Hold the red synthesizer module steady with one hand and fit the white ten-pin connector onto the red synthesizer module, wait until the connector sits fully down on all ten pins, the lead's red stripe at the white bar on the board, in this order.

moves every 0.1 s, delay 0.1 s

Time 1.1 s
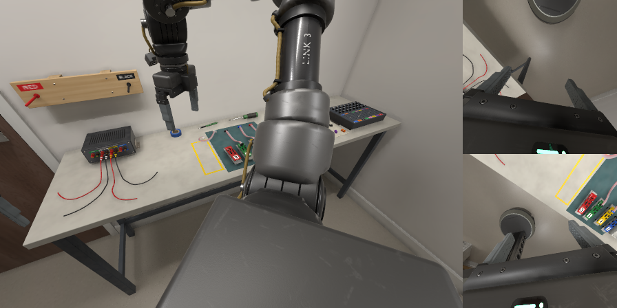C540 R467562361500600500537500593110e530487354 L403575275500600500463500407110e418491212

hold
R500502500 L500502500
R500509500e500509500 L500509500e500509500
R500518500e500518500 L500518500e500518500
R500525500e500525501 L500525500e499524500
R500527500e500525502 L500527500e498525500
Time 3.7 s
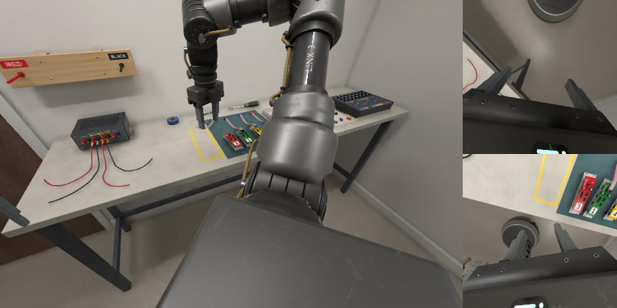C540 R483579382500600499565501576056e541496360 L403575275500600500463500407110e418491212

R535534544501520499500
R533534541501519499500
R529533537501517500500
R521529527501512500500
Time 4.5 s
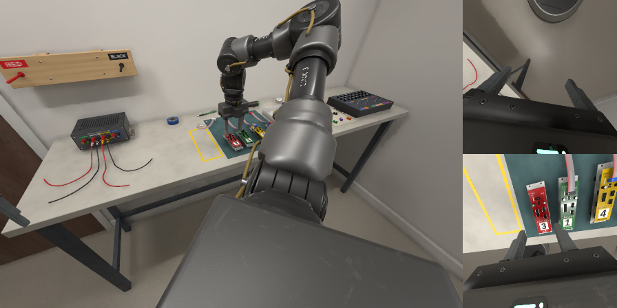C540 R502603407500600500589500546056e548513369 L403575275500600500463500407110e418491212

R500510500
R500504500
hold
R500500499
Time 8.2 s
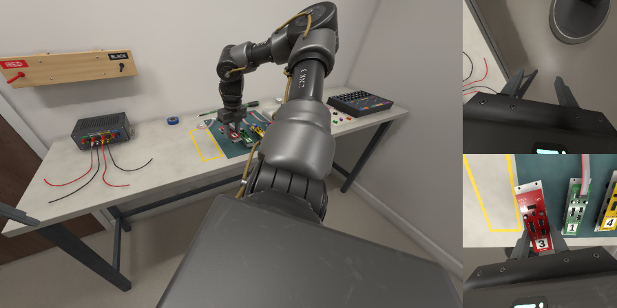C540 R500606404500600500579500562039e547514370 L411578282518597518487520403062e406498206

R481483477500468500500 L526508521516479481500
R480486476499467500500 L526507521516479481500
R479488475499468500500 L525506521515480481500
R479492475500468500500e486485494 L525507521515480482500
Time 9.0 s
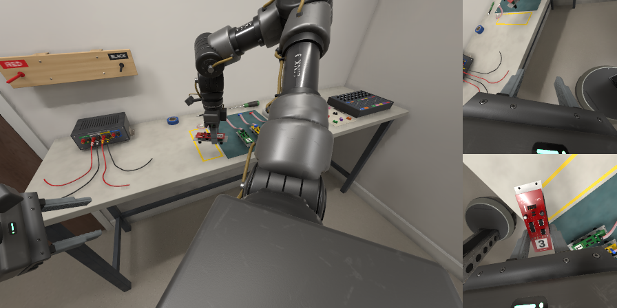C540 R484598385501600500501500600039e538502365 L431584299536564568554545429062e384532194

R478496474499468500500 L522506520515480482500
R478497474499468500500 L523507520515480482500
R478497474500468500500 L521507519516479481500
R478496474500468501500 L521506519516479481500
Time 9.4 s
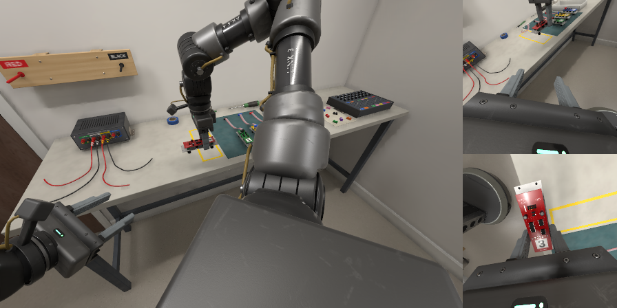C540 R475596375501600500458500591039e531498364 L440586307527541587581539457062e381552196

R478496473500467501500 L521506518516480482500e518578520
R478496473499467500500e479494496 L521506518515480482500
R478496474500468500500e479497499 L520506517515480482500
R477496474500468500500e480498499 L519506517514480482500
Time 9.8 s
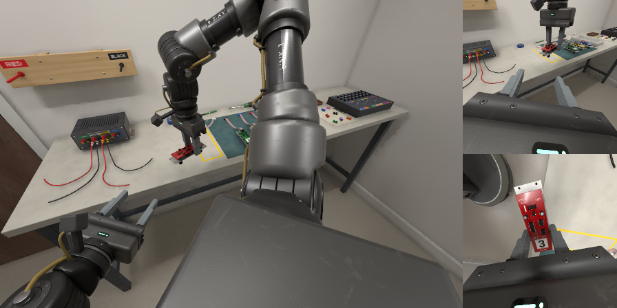C540 R466595365501600500423500564039e523494362 L448588314509517598597522488062e387581203

R478496474500467500500e480502501 L516507514513481484500
R478497474499467500500e479502501 L512506510510485488500
R478497474499468501500e479504502 L507504507508489493500
R479497475500469501500e479504502 L503501504505494497500
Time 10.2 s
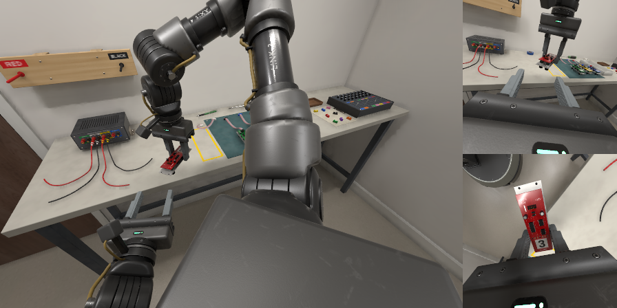C540 R458594355501600500403501524039e514494362 L453591319488503599599502511062e412616211

R480497476500471500500e480506502
R484497482500478500500e484504500 L500499500
R489498488499485500500
R495498494499492500500
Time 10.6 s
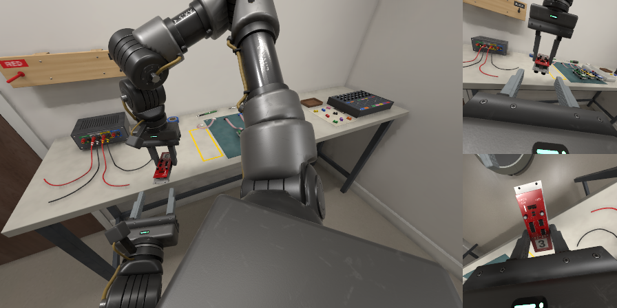C540 R451592347500600501401500489039e506496362 L454591319485500599599500515062e419621213

hold
hold
hold
R500500500 L499500508
L498501517
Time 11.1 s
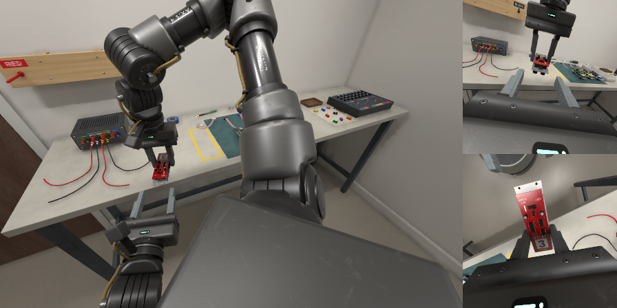C540 R450592345500600500401500484039e505495361 L454591319485500599599500515062e419621213

L495501530
L494501538
L494500539
L495500533
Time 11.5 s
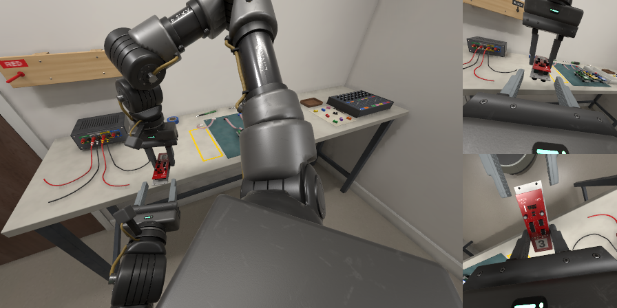C540 R450592346500600500401500485039e505495361 L452591328485500599599500515062e419617219

L496500524
L498500515
L499500507
hold
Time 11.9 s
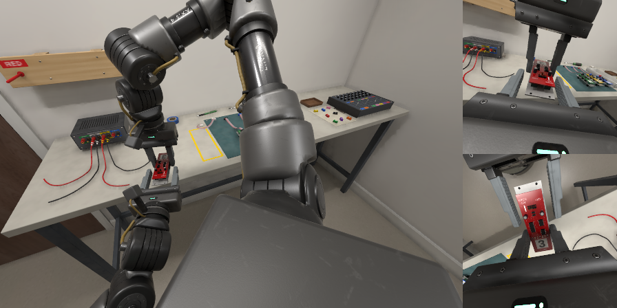C540 R450592346500600500401500485039e505495361 L451591340485500599599500515062e421614224

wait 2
L500499500500500500460
L500500500500500500460
L500500500500500500460
L500500499500500500460
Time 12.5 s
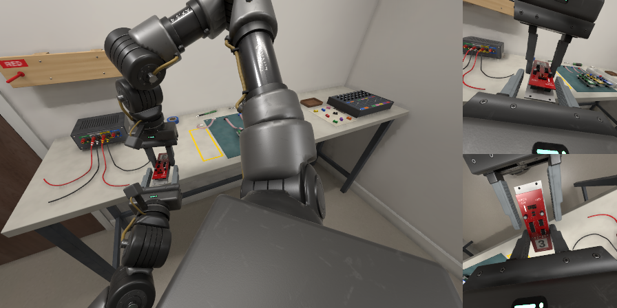C540 R450592346500600500401500485039e505495361 L451591341485500599599500515057e421614224

L500500499500500500460
L500499499500500500490
L500500500500500500490
L500500500500500500490
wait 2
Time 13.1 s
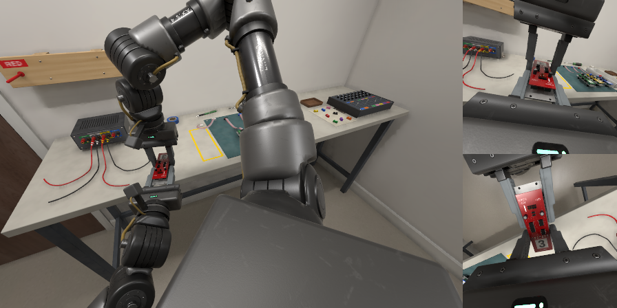C540 R450592346500600500401500485039e505495361 L451591341485500599599500515040e421614224

hold
hold
R500500499500500500514
R500500499500500500513
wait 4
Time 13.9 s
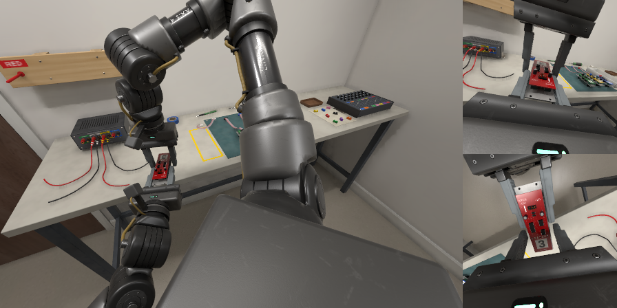C540 R450592345500600500401500485052e505495361 L451591341485500599599500515040e421614224

L500499499
hold
R500496500
R500490500e505503504
R500482502500501501500e508502504
R501474505500503500500e512496500
R502474512500509500500
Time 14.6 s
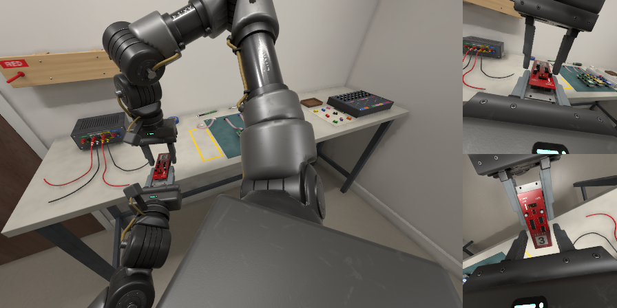C540 R450589346500600500401500485052e507496362 L451592341485500599599500515040e421614224

R502480521500516500500
R503490531499523500500
R504498540498527500500
R505503545498530500500 L500500501
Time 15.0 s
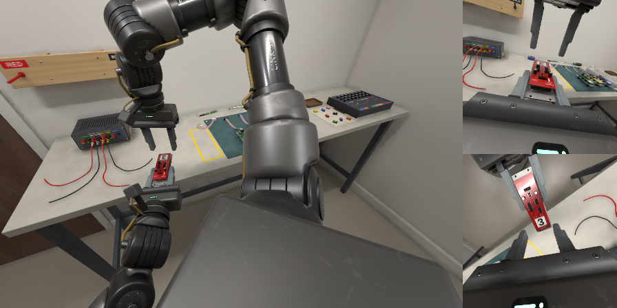C540 R450581353499600499400499504052e512495363 L451592341485500599599500515040e421614225

R504505545499531500500
R504505546499532500500
R504504545499532501500
R504505545499532501500
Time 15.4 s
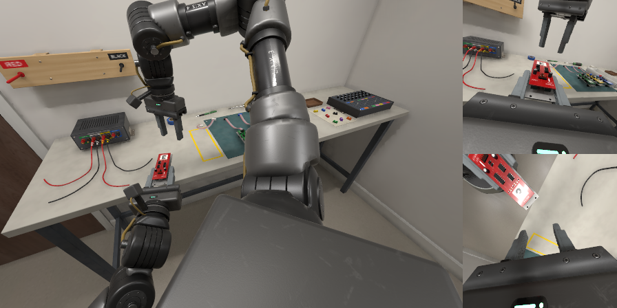C540 R452582371498600497410500545052e515500366 L451592341485500599599500515040e421614224

R504505546500532501500
R504505546500532501500e496505503
R504506546500532501500e495506504
R504508545500532501500e493511506
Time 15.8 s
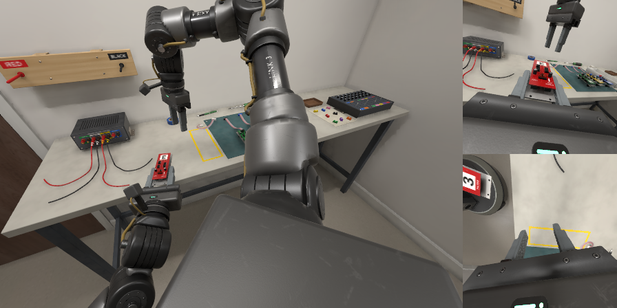C540 R454584389495600496438500578052e515504369 L451592341485500599599500515040e421614224

R504511545500532501500
R504514544500531501500
R503516544500532502500
R503517543501532502500
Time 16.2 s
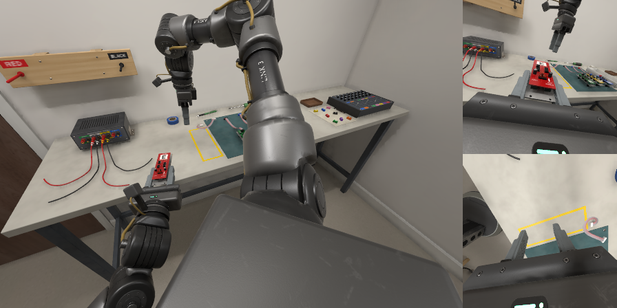C540 R455588406493600498476501597052e511509372 L451591341485500599599500515040e421614224

R504517543501531502500
R504516544502531501500
R503517544502532501500
R503517544502532502500
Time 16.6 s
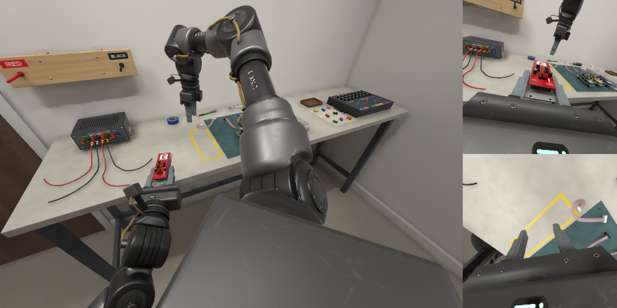C540 R457595424490600502519500598052e506517375 L451591341485500599599500515040e421614224

R503517543501532502500
R504517543501531502500
R504518541501529501500e463539501
R502518534502524501500e475534501
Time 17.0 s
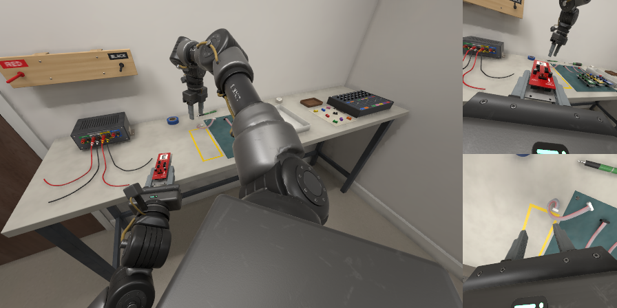C540 R459601441490599507559500581052e493528377 L451591341485500599599500515040e421614224

R501518524502517501500e491521502
R501519514501510501500e503509503
R500519505e507502503
R499517501e506500502
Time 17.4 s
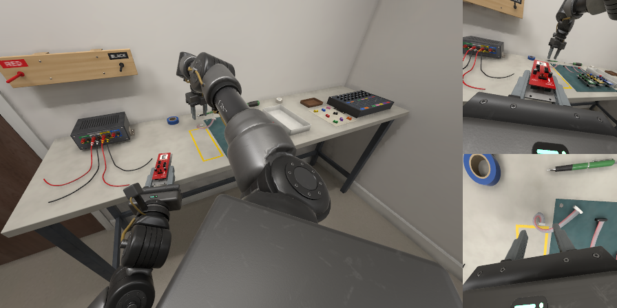C540 R460609451492599510578500563052e487538377 L451592341485500599599500515040e421614224

R498513499
R500508499
R500503499
hold
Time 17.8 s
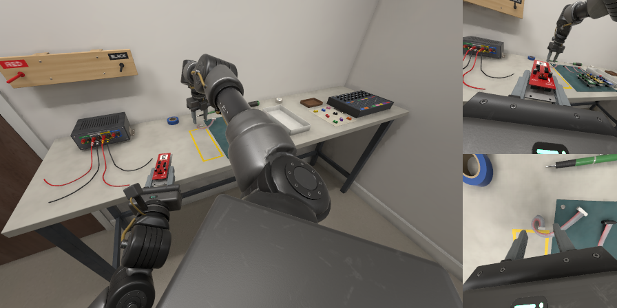C540 R460614451491599510578500563052e489539378 L451592341485500599599500515040e421614224

hold
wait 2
R500501500500504500471
R500503501500508500500e500499500
R500505501500512500500
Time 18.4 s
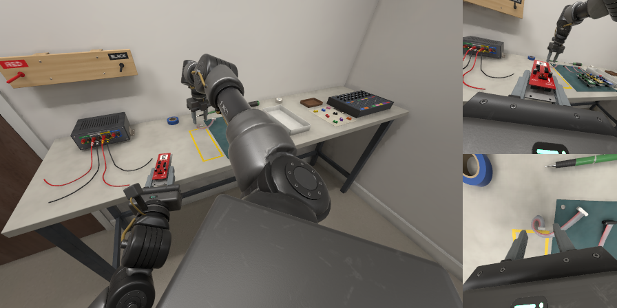C540 R460614452491599511579500561051e489539378 L451592341485500599599500515040e421614224

R500506501500515500500e499497499
R500507502500516500500e499498499
R501507502500515500500e499497499
R501508501501511500500e498499499
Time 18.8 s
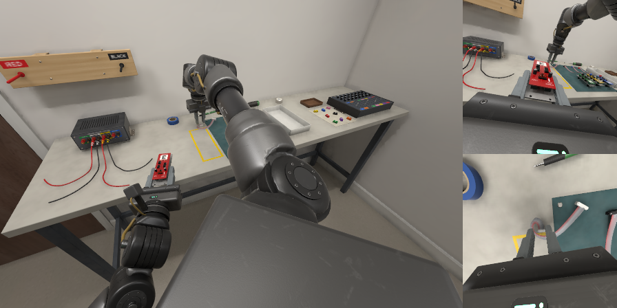C540 R460617452494599512589500546023e488538378 L451592341485500599599500515040e421614224

R500508500501506500500e499497499
R500508499e499500500
R500505499e500499500
hold
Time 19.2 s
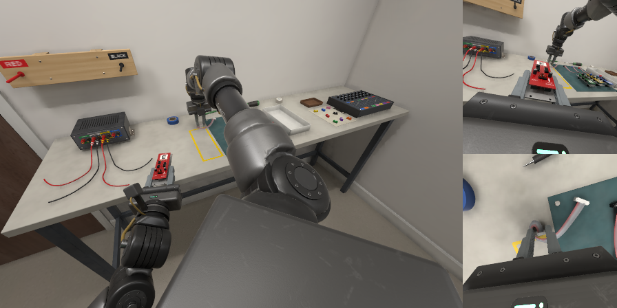C540 R460620452495599513593499536023e488538377 L451592341485500599599500515040e421614224

hold
hold
R501500500500500500497
R501500500500500500496
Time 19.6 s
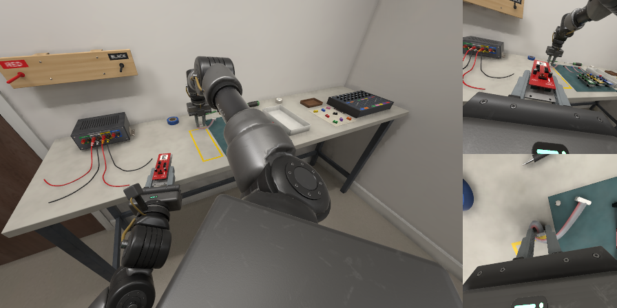C540 R460621452495599513593500536023e488538378 L451592341485500599599500515040e421614224

hold
R500499499500500500497
hold
hold
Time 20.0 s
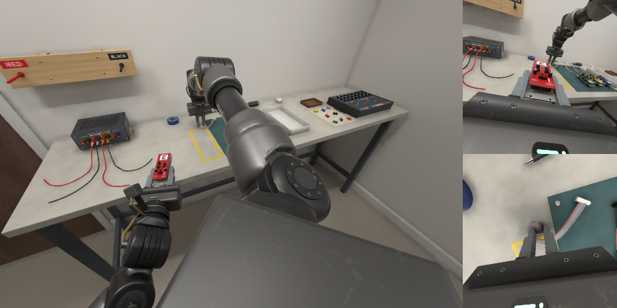C540 R460621452495599513593500536017e488538378 L451592341485500599599500515040e421614224

R500500500
hold
hold
hold
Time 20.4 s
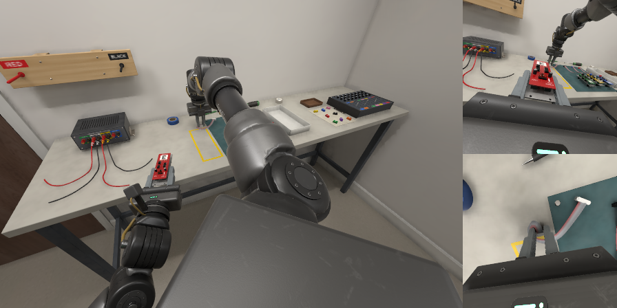C540 R460621452495599513593500536017e488538378 L451592341485500599599500515040e421614224

R500500499
hold
R500501499
hold
R500502499
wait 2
R500502499500500500492
R500502499500500500492
R500502499499500500492
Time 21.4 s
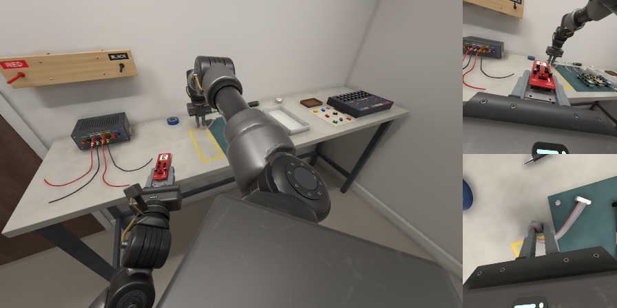C540 R460621452495599514593500536017e488538378 L451592341485500599599500515040e421614224

hold
hold
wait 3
R500497500
R500490501
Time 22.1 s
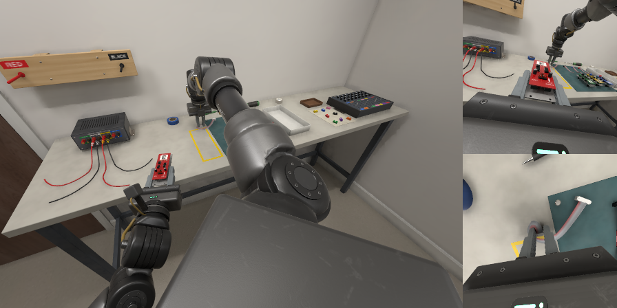C540 R460621452495599513593500536017e488538378 L451592341485500599599500515040e421614224

R499478501
R500469499500499500500
R500463494500495500500
R500462489500489500500e508472494
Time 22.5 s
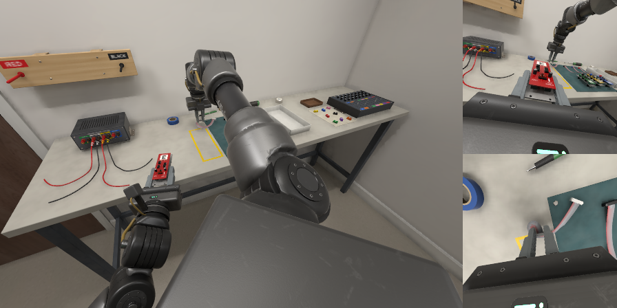C540 R460613452495599513593500537017e488534377 L451592341485500599599500515040e421614224

R500464482500481500500
R501467476500475499500
R502467472500470499500
R502467470500469499500
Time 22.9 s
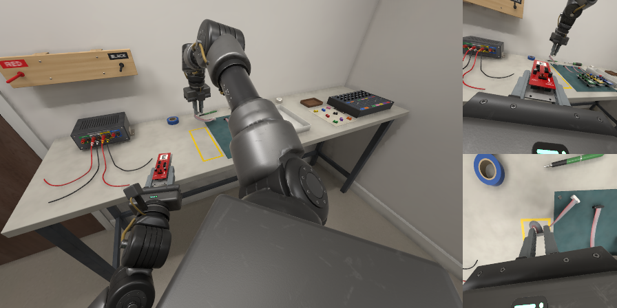C540 R460599445492599511579500561017e493520373 L451592341485500599599500515040e421614224

R501468470499468499500
R501468470499468499500
R501468470499468500500
R502468469500468500500
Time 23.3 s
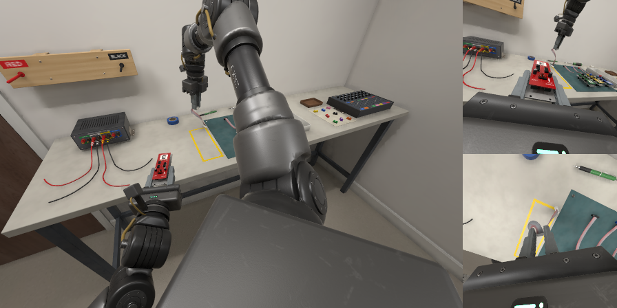C540 R460588435489599507551499586017e498505367 L451592341485500599599500515040e421614224

R502471468500468500500
R502476466500468500500
R502484463499468500500e512477482
R503491461499468500500e516481485
